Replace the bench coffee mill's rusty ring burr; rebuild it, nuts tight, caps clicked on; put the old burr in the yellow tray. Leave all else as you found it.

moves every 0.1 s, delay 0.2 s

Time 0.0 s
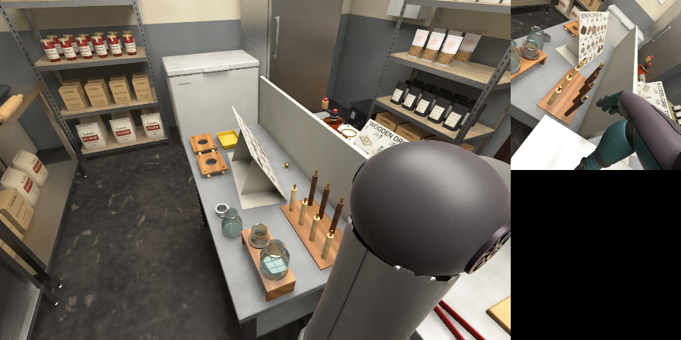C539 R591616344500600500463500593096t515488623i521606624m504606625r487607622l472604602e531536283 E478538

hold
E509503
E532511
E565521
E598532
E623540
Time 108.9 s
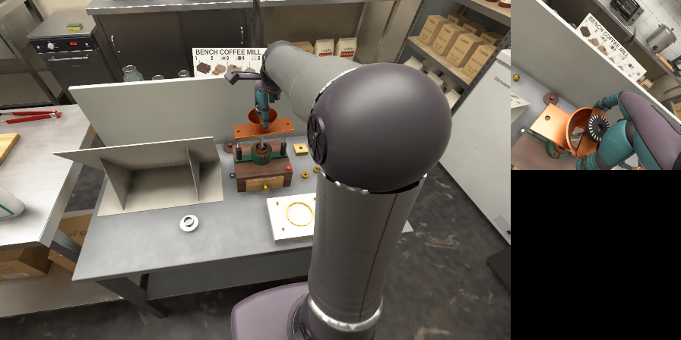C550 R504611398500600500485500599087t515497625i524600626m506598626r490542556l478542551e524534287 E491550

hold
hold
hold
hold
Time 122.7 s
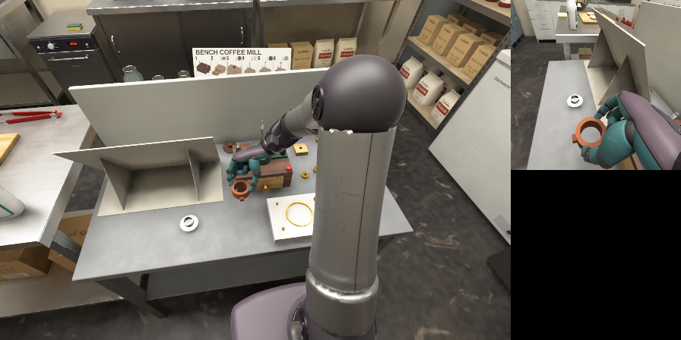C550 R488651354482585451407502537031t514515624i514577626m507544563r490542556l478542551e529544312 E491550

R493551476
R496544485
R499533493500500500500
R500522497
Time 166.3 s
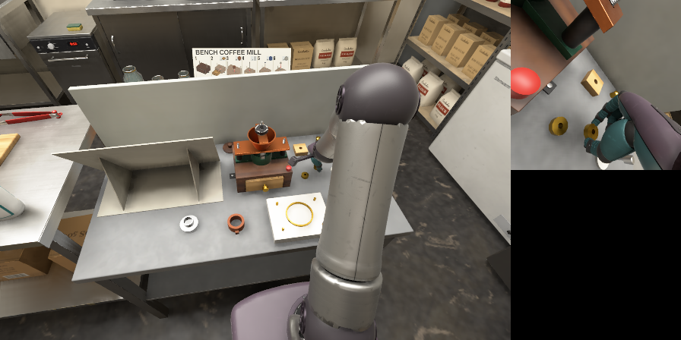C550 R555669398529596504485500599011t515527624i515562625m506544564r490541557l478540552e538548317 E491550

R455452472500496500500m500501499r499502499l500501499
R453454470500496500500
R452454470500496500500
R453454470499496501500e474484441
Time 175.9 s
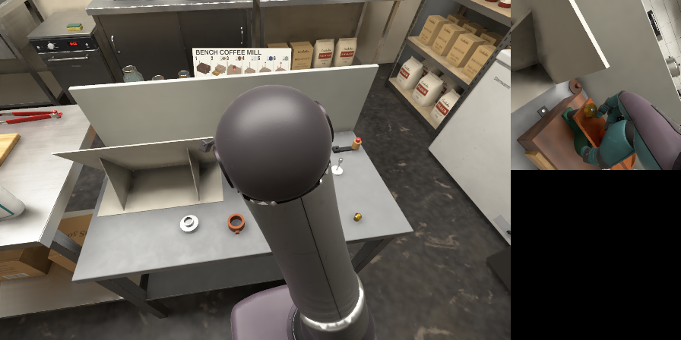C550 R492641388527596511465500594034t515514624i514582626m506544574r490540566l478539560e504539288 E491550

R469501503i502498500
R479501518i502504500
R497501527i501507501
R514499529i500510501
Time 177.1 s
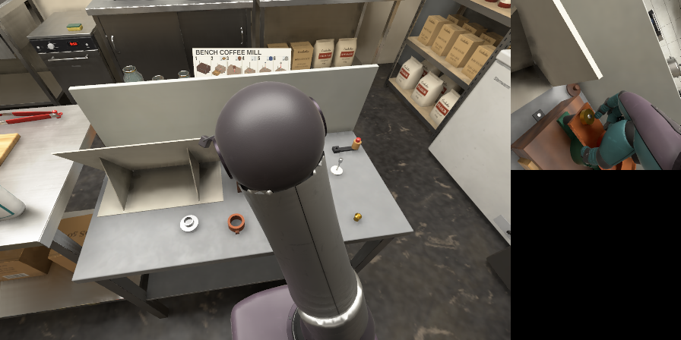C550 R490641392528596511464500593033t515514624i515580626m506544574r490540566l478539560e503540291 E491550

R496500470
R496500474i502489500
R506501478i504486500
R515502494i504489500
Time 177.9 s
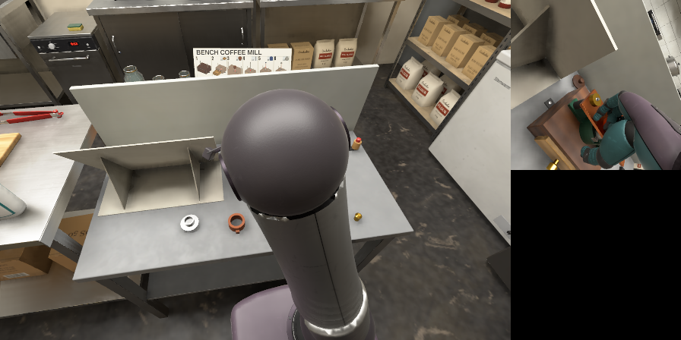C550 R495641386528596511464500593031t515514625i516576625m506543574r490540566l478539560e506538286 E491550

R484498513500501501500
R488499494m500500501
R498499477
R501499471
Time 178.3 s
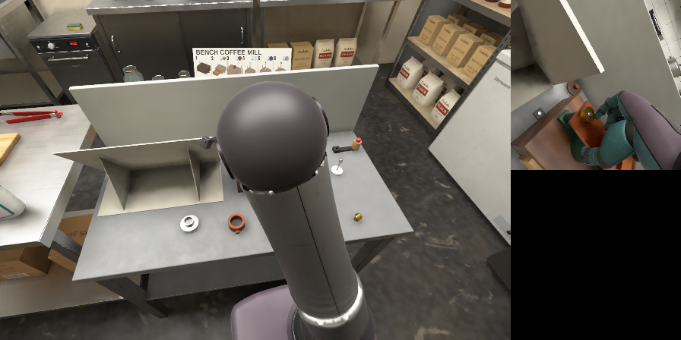C550 R490642392528596510465500594032t515514625i515579625m506544574r490540566l478539560e503540290 E491550

R495500470
R494500474i503491501
R505500478i504488501
R515501493i504488501
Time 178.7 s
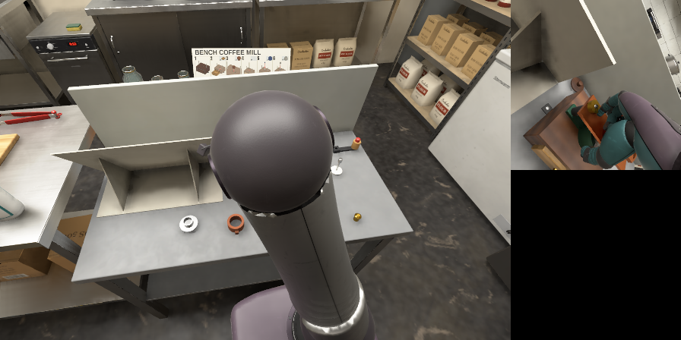C550 R491641384528596510466499594036t515514625i512587625m506543575r490540566l478539560e503538285 E491550

R522499516i501497500
R513500532i499502500
R497500536
R487499527i499503500
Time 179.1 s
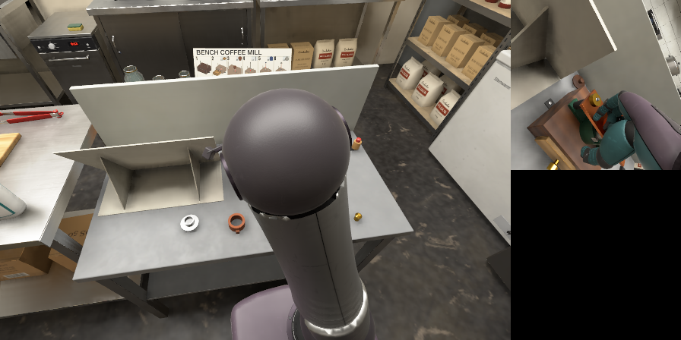C550 R495641386527596511465500594031t515514625i516577626m506543574r490540566l478539560e506538287 E491550

R484498513
R488499494m500501500
R498499477
R501499471
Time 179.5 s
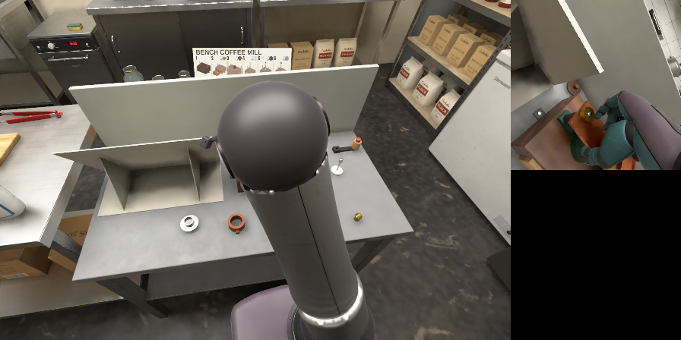C550 R490642392528596510465500594032t515514625i515579626m506543575r490540566l478539560e503540290 E491550

R495500470i501497500
R495501474i503491500
R507501477i504483501
R516501490i506475501
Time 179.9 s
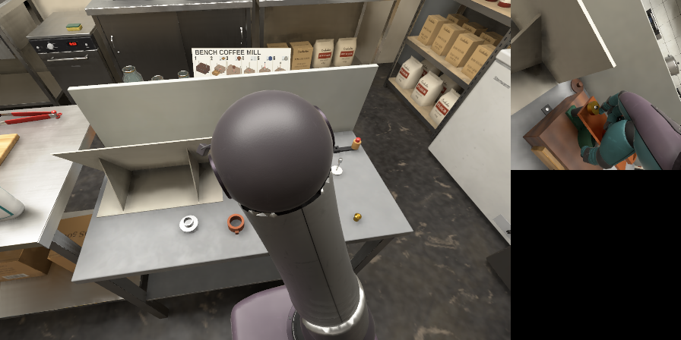C550 R491641384527596511467499594042t515514624i511598624m506544574r490540566l478539560e502538283 E491550

R518502510i506471500
R512500531i501495500
R497500537i499504501
R487499527i498508501
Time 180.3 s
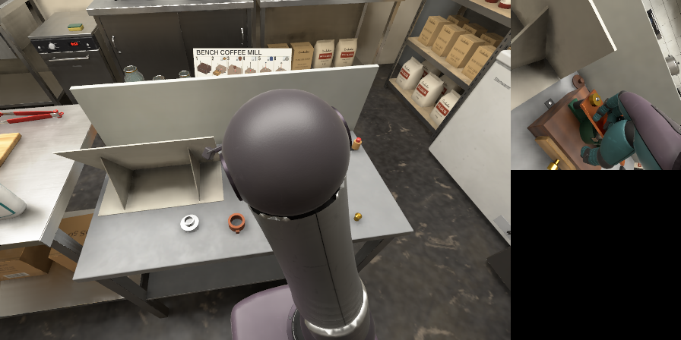C550 R495641386527596511465500594029t515514625i517571624m506544574r490540566l478539560e506538287 E491550

R484499513i499506500m500500501
R488499494
R497499477
R501499470
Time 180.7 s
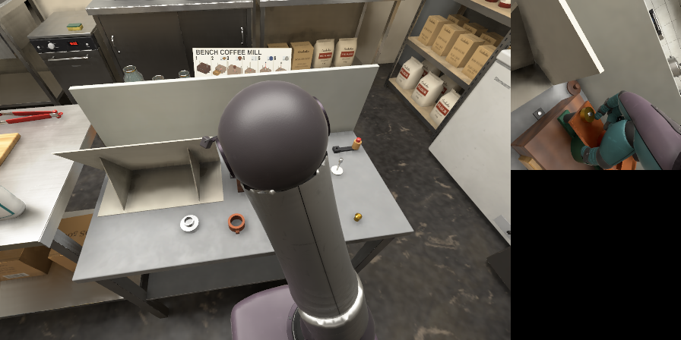C550 R490642392528596510465500594032t515514625i515579625m506544574r490540566l478539560e503540290 E491550

R495500470i501496500
R495500474i503491501
R507501478i504483501
R516501490i505475502
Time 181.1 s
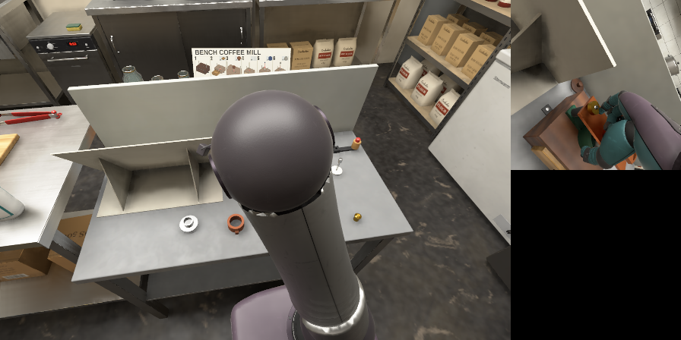C550 R491641384527596511467499594041t515514624i511597624m506543575r490540566l478539560e502538283 E491550

R518503510i506473501
R512500531i501496500
R497500537i499505500
R487499527i498508500
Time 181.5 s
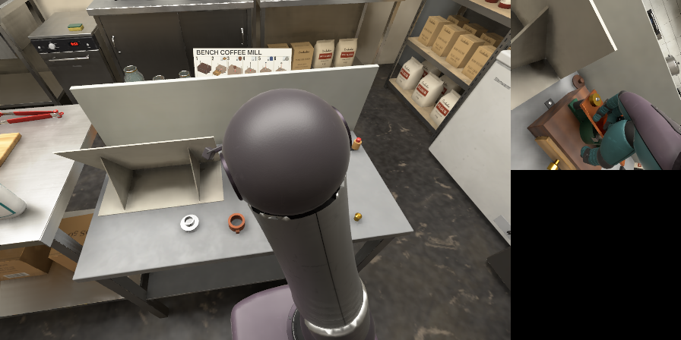C550 R495642386527596511465500594028t515514625i517571625m506543574r490540566l478539560e506538287 E491550

R484499513i499507500
R488499493
R497499477i500501500
R501499470
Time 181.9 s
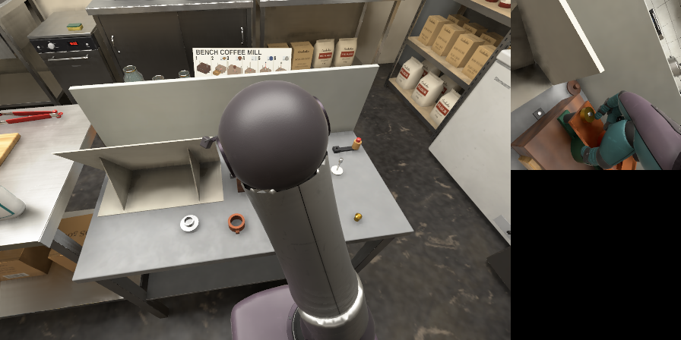C550 R490642392528596510465500594033t515514625i515580625m506543574r490540566l478539559e503540290 E491550

R495500470i501495500e495496476
R495500474i503490500
R507501478i504483501
R515502490i505475501
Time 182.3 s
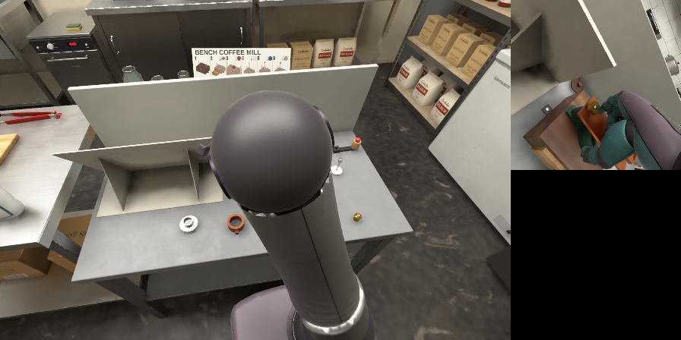C550 R491641385527596511466499594040t515514624i511595624m506543574r490540566l478539559e503538285 E491550

R518503510i506474501
R517500525i501496500
R510500522i499505501
R506499510i498509501
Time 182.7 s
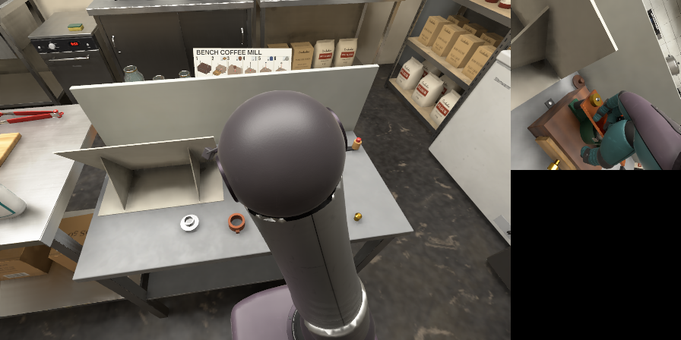C550 R496642386527596511465500594028t515514625i517571625m506543574r490540566l478539559e506538286 E491550

Ri498510501
Ri499508500
Ri500506500m501502502
R505499505l500501501
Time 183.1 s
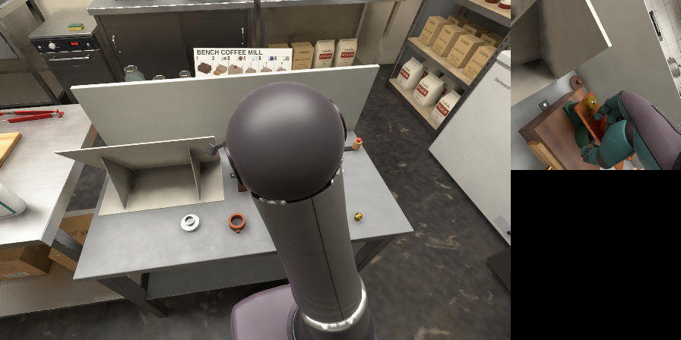C550 R496642388528595511464500593031t515514625i515578626m505542573r490540566l479539559e507538288 E491550

R499498514
R491498522m501503502
R485498518i501500500m501503503
R485499503i500497500
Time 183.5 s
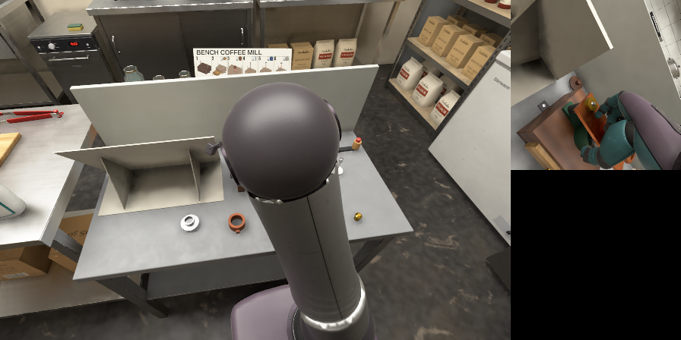C550 R494641391529595512463499593034t515514624i515583626m506544574r490540566l479539559e505539290 E491550

R493499484
R501499472m500499499
R499499470
R493500472i501495500m499498498
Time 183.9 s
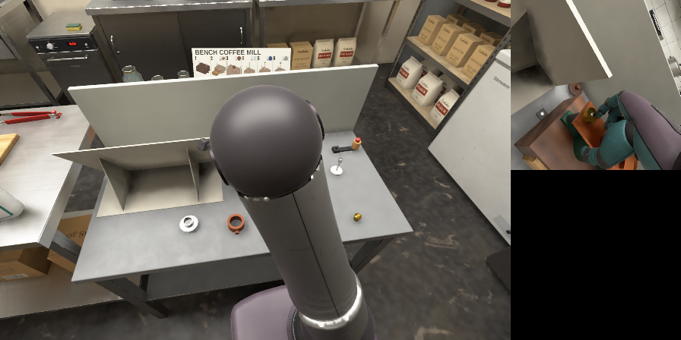C550 R491641389528596511465500594036t515514624i514584625m507545576r490540566l479540560e503539288 E491550

R500501477i503488500
R511501483i505480501
R513502505i506474501
R509499533i503490500
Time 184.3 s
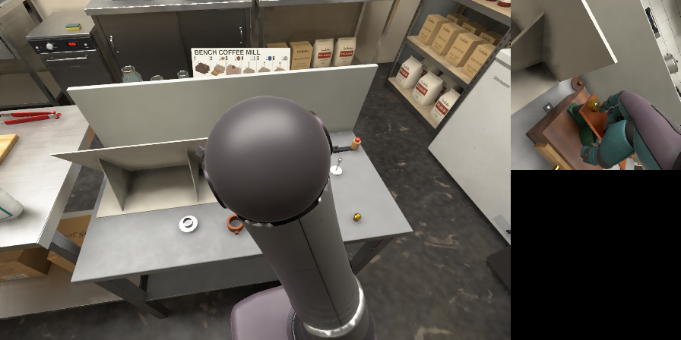C550 R492642382527596510466500594034t515514624i514583625m506543574r490540566l479540560e503538282 E491550

R498500544i500502500
R487500537i498506501
R480499518
R477499502i499503500
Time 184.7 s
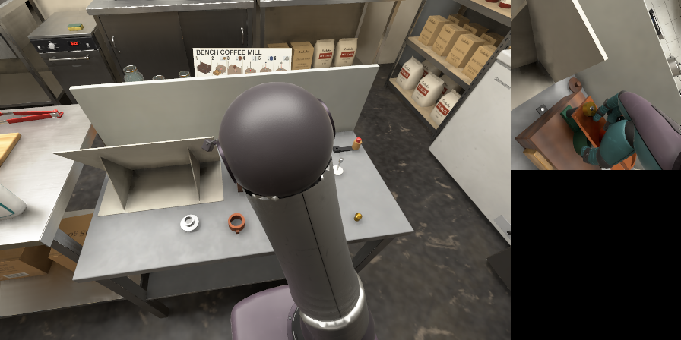C550 R492642393528596510465500594031t515514625i516576625m506543574r490540566l479539560e504540292 E491550

R480499496500496500500i500502500
R489499499500492500500
R497499502500486500500
R500499502500482501500
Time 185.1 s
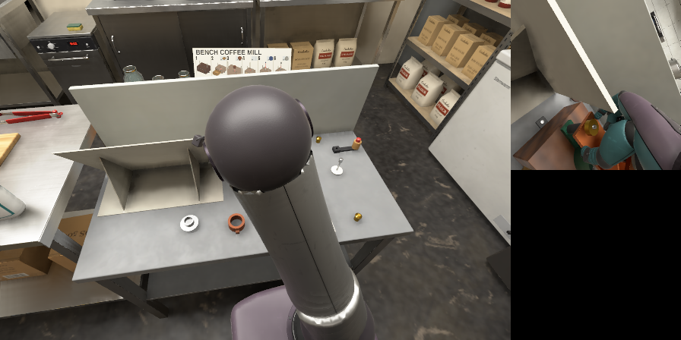C550 R485642394527596511462500592032t515514625i515580626m506543574r490540566l479540560e502541293 E491550

R501499500500479501500
R501498499500478501500
R502498498500478500500
R502498498500478500500
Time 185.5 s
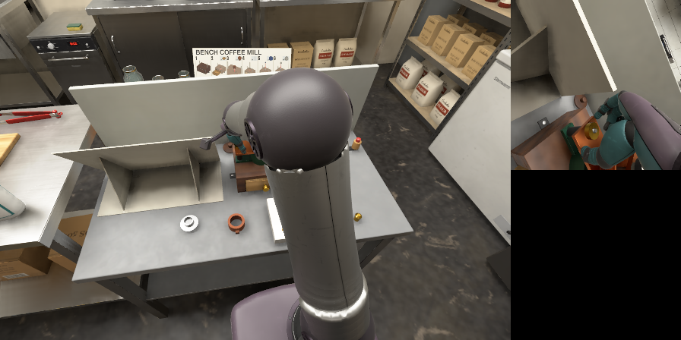C550 R485642395525596516445501583032t515514625i515580626m506543574r490540566l479540560e510540296 E491550

R502498498500478501500
R502499499500478501500
R502499499500478501500
R501498499500479501500
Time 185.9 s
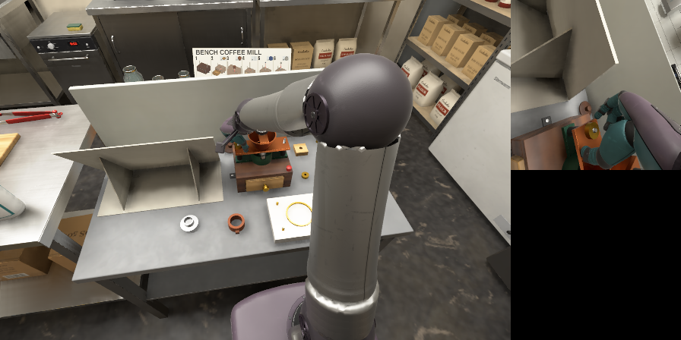C550 R485642395519596522423501564032t515514625i515580626m506543574r490540566l479540560e529539303 E491550

R501498499500482501500
R501498499500487501500
R501499499500492501500
hold
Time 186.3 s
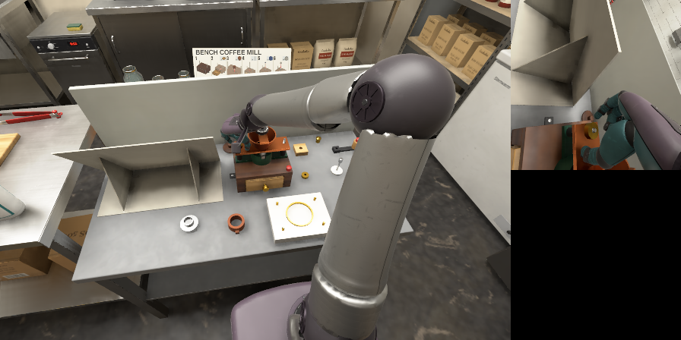C550 R485641395514596526411500546032t515514625i515580626m506543574r490540566l479540560e541542308 E491550

hold
hold
hold
Rt500505500i500495500
hold
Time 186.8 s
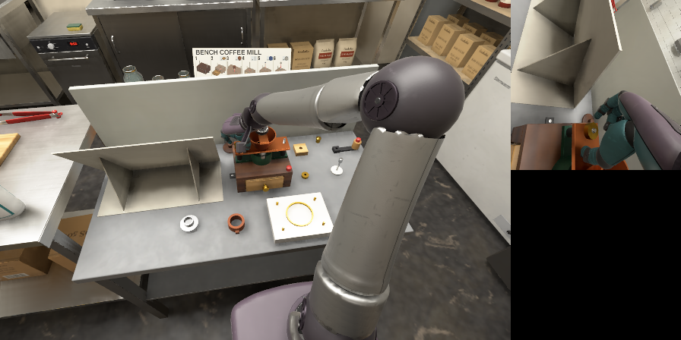C550 R485641395512596526410500543032t515514625i515580626m506543574r490540566l479540560e543543309 E491550

Rt500505500i500495500
Rt500504500i500494500
R500499499t500504500i500494500
R500499499501500499500t500504500i500494500
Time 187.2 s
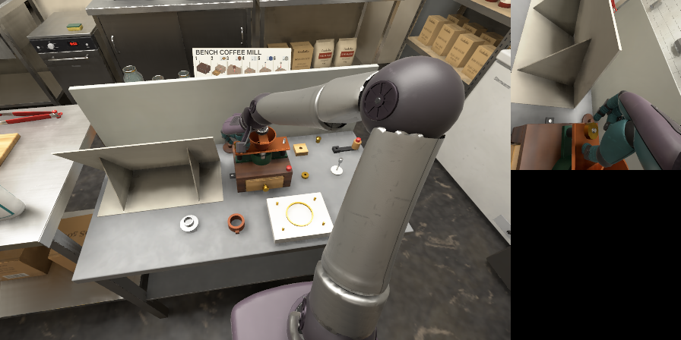C550 R485641395512596526410500543024t515519625i515574626m506543574r490540566l479540560e543543309 E491550

Rt500504500i500493500
Rt500505500i500493500
Rt500505500i500493500
R501500500500502500500t500505500i500498500
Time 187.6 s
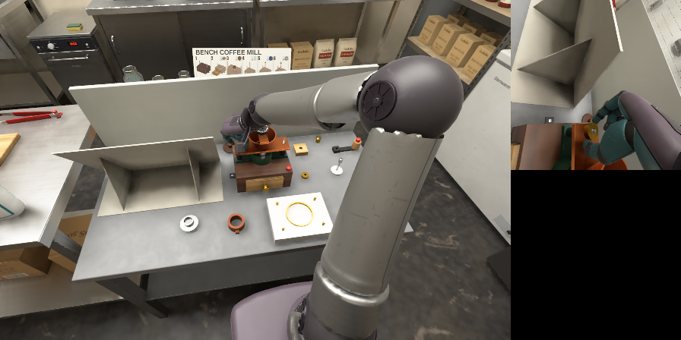C550 R485641395513595527410500543017t515523625i515568626m506543574r490540566l479540560e543542308 E491550

R501500500500508500500t500501500i500496499
R500500500500515500500t501512496i502484495m500500499r500501499l500500498
R500499499500520500500t502524492i504473490m500500497r500500497
R500499499500522500500t503524492i505474490l501500497
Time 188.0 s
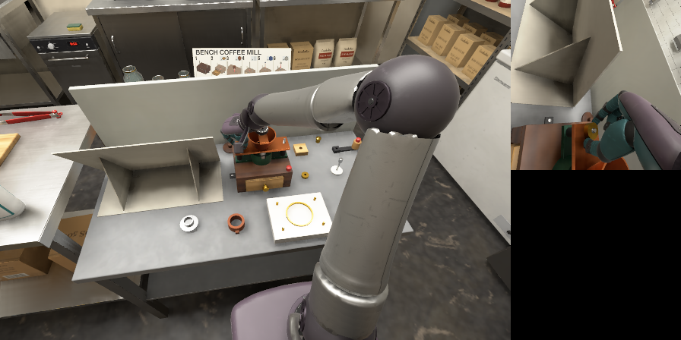C550 R485642395515596525413500550012t515527625i515565626m506543574r490540566l478540560e539541307 E491550

R500498499500522500500t504526491i505474489m500500497r500500497
R500498499500522500500t506529489i505472487m500500497r500500497l501501498
R499500497500518500500t505532487i501469485m500500497l501500498
R501498499501513500500t507532487i505470486m500500497r500500497l500500498
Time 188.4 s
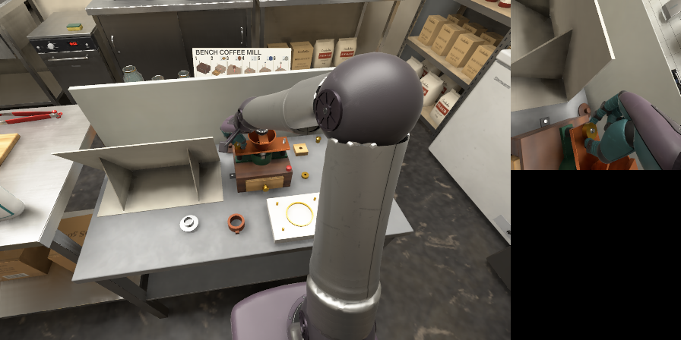C550 R485642395520596520428500570010t513527624i516562625m506543570r490540562l479540557e525539301 E491550

R501498499501510500500m500500497l500500498
R501498499500508500500t509531487m500500497r500501497l500500498
R501498499500508499500
R501498500500508499500m500501497r500501498l500501498
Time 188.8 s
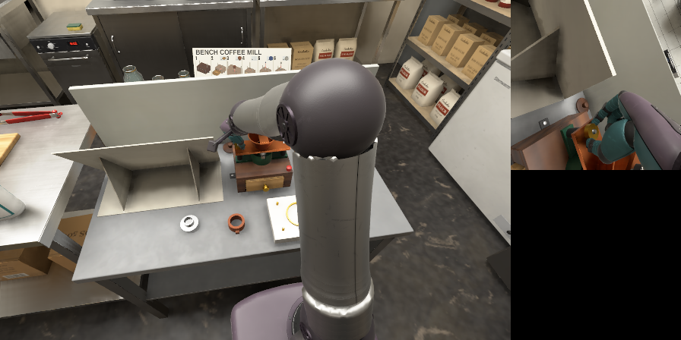C550 R485642395523596518439500579010t512528624i516562625m506543566r490540559l479540554e517539298 E491550

R501498500500508499500
R502498500500508500500
R502498500500508500500t510531487m500501499r500501499l500501498
R502498499500508500500
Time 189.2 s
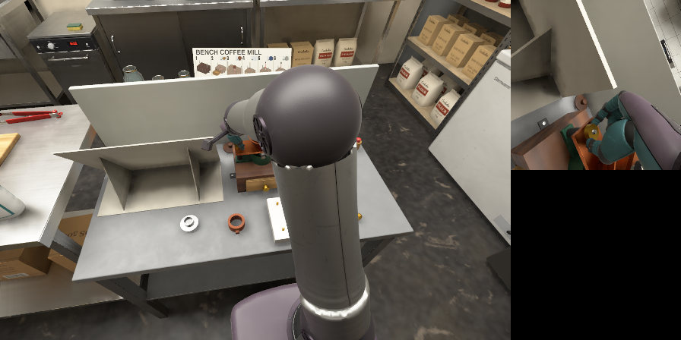C550 R485641395525596516446500584010t512528624i516562625m506544563r490541557l478541552e511539296 E491550

R501498499500508500500
R501498499500508500500t511531488r499501499
R501498499500508500500
R501498499500508500500
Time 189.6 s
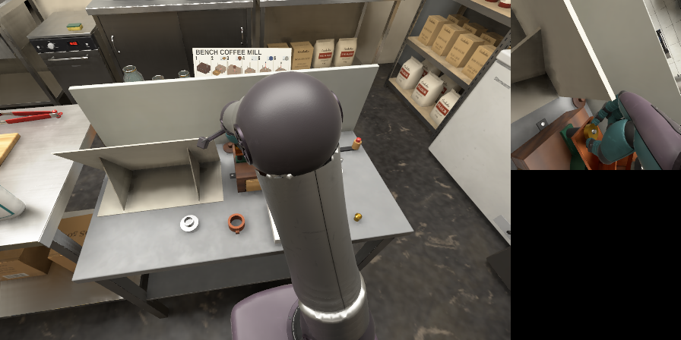C550 R485641395526596514453500588010t512528624i516562625m506545563r490542556l478542551e507540295 E491550

R501498499500509500500
R501498499500509499500
R501499499500500500500t512532487i505471487r500501500
hold
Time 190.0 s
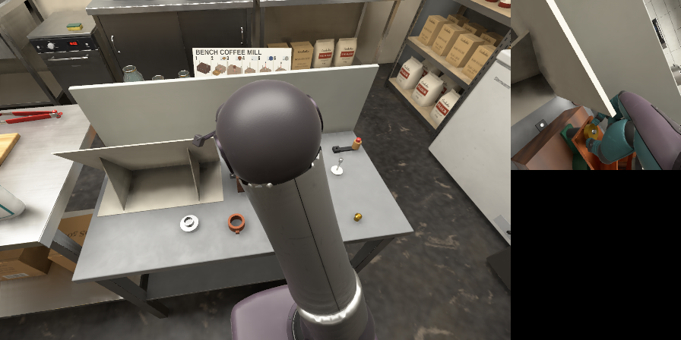C550 R485641395527596511462500592011t512528624i516562625m506545563r489542556l478542550e502541293 E491550

hold
hold
hold
Rt511531488i505473488
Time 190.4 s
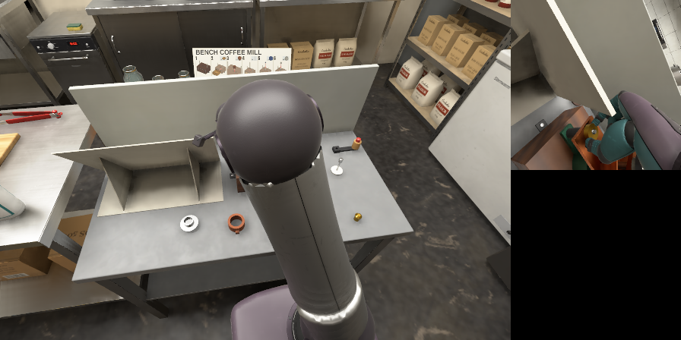C550 R485641395526596512459500591011t513528624i515562625m506545563r490543556l478542550e503541294 E491550

Rt506515496i502486496
R501499499500500500500t500499500i500501500
Rt500498500i499502500
R501497499t500496500i499504500
R502486499t501490500i499511500m500499503r500498502l500499502
R503475496500501501500t502488500i500515500m500499504r500498504l500499503
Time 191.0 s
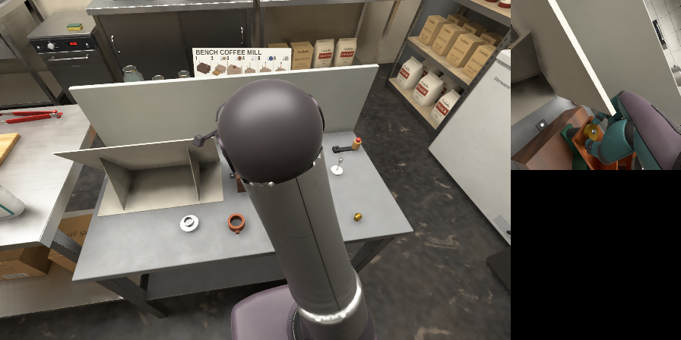C550 R485641395526596512459500591015t513525624i515565625m506545563r490543556l478542550e504541294 E491550

R511471482500501502500t502492500i500510500m500499508r500498507l501498506
R521476467499501503500t501497500m500499507l501499503
R530489453498500504500m500500506r500500503
R536501447498500504500t500501500m500500504r500500502l500500502
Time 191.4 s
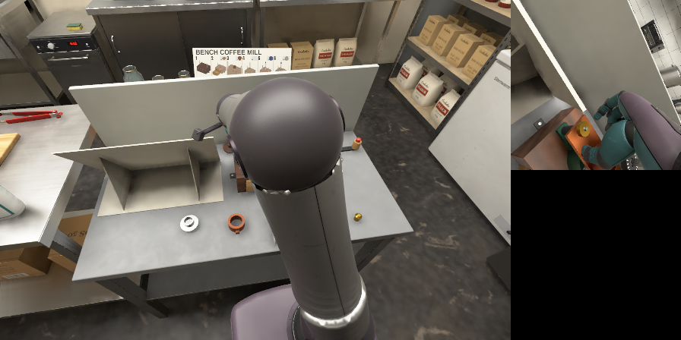C550 R488633390525596512459499591031t515515624i515578626m506544570r490541562l478540556e510537287 E491550

R542508448498500504500r500500502
R548510453497500505500
R556507464497501505500r500500502l500500502
R561505475497501505500
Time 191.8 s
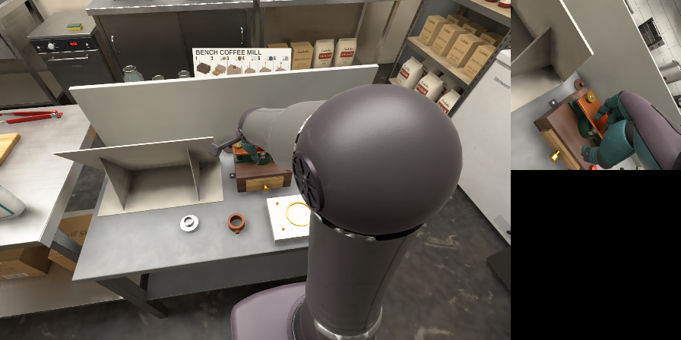C550 R501635374520598510459499591030t515516624i515578626m506544574r490541565l478540557e523532276 E491550

R563503486498500504500l501500501
R562502493498500504500l501500501
R560507502498500505500
R558516511498500505500l500499501
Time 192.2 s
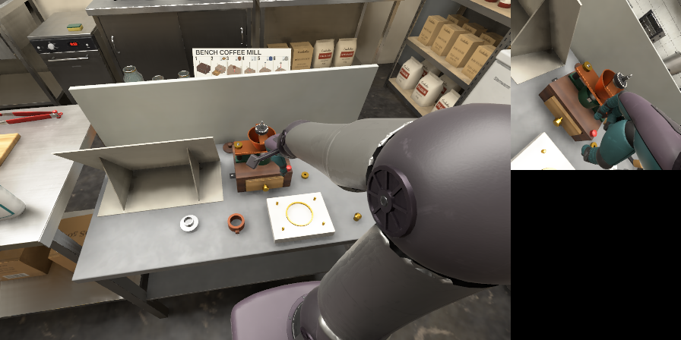C550 R521636367515599506460500592030t515516624i515578626m506544574r490541566l479540559e531531270 E491550

R551529522498500505500
R539541530498500505500
R527549536499500505500
R519554538499500505500e508527578
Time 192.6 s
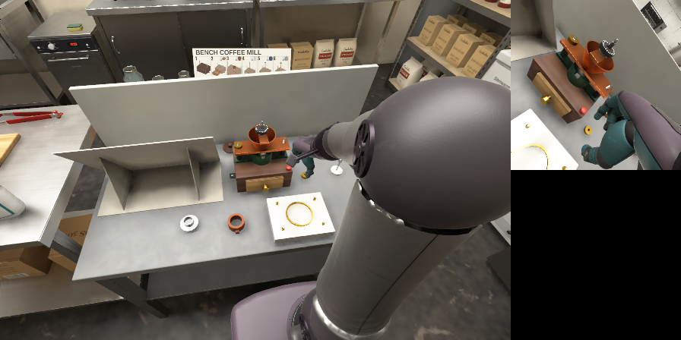C550 R538645373509600503461501592030t515516624i515578626m506544574r490541566l478539560e530533285 E491550

R516554539499500505500e510533575
R514554539499500504500
R511548534499500504500
R508539527
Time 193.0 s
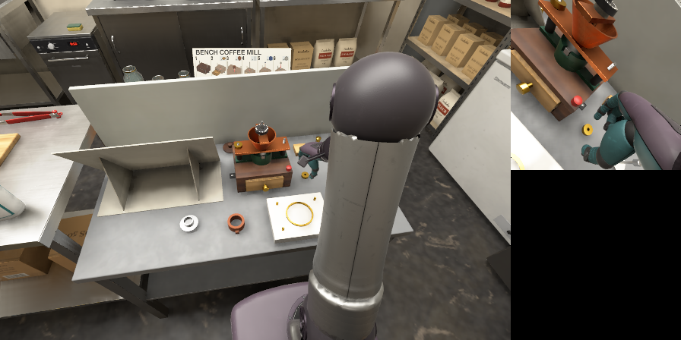C550 R544663386503600501461500592030t515516624i515578626m506544574r490541566l478539560e533543310 E491550

R506525517500500502500
hold
hold
hold
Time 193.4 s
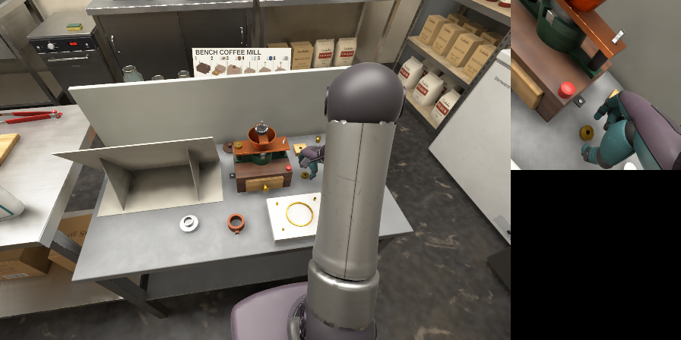C550 R546674393500600500461500592030t515516624i515578626m506544574r490541566l478539560e537551322 E491550

hold
hold
hold
R499500500
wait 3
